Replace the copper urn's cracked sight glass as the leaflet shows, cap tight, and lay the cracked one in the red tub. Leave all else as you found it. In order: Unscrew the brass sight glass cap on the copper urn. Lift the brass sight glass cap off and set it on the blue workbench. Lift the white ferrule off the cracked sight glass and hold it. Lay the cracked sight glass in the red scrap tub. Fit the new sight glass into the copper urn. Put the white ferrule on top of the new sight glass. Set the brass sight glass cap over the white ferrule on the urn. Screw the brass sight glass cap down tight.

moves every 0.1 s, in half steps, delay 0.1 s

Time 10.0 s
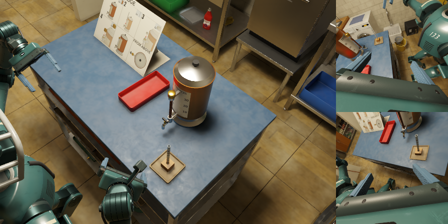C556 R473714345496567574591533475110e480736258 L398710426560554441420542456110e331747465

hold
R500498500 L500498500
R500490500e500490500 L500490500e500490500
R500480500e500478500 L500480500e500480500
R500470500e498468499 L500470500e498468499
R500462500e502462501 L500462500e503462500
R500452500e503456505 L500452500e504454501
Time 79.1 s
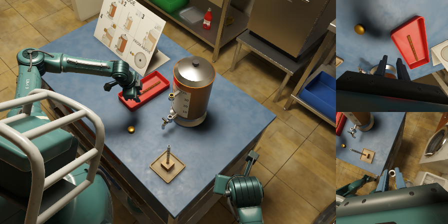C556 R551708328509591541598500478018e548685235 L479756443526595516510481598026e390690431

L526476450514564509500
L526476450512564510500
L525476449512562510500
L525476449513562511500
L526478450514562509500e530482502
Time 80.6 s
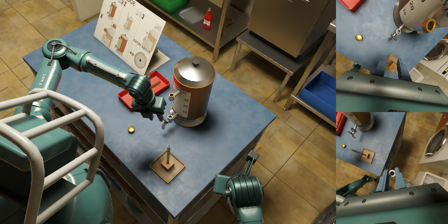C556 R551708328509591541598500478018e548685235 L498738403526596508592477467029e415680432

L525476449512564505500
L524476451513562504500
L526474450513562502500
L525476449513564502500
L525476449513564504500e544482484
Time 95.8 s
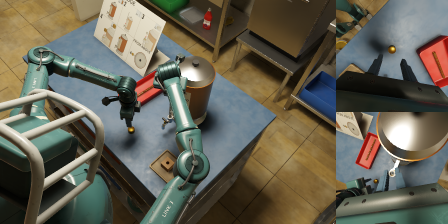C556 R511721426509591542598500479018e520683330 L470765419500600500512500599049e398690432

L500530500
L500512500
L500502500
hold
hold
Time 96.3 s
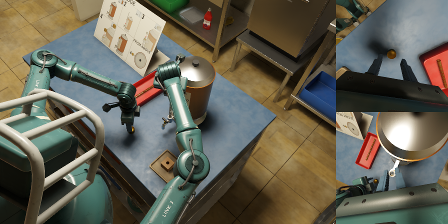C556 R511721426509591542598500479018e520683330 L469772419500600500507500600049e399693432

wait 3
R500502500
R500504500
R500506500
R500506500
R502506499
R502506499
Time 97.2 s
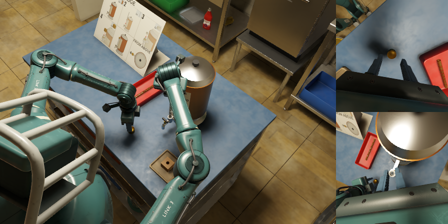C556 R511722426509591542598500479018e520683330 L469772419500600500507500600049e399693432

R500508500
R500508500
R500510500
R500510500
R500512500
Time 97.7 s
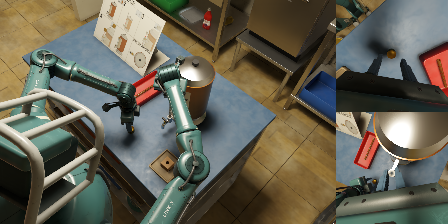C556 R511725426509591541598500479018e520684330 L469772419500600500507500600049e399693432

R500510500
hold
R500500500
hold
hold
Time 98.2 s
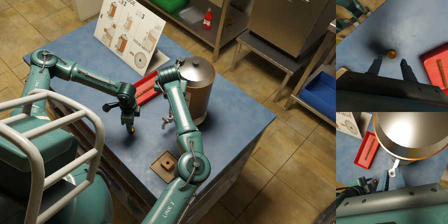C556 R511725426509591542598500479018e521685330 L469772419500600500507500600049e399693432

hold
hold
hold
R500500500500500500515
hold
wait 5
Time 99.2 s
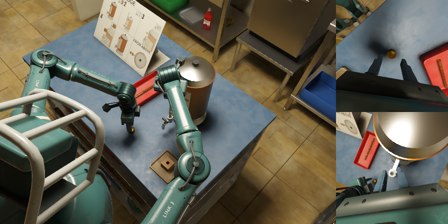C556 R511725426509591541598500479032e520685330 L469772419500600500507500600049e399693432

hold
R500490500
R500472500
R502460490
R508456473
R520462447500500500504
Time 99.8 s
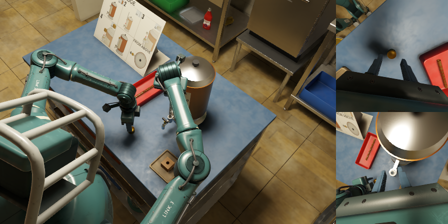C556 R511720425509591541598500479033e521682330 L469772419500600500507500600049e399693432

R528476420
R535486403
R536490396
R536490396498500501505
R534490396
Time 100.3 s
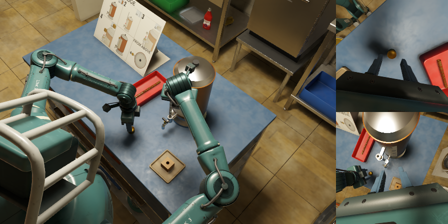C556 R518714405509590542598500479037e538681313 L469772419500600500507500600049e399693432

R534490396497500499503 L500510500
R534490396 L500526500
R536490396 L500540500500500500494
R537490397 L500544500
R534490401498500501505 L500542500500500500493
